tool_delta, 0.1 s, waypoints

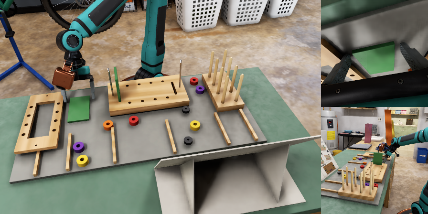R -339 722 803, 7 88 -46, 99 0 16, 101. Camera 749, -1 70 72, 100 1 0

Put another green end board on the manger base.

R500500500500501499460
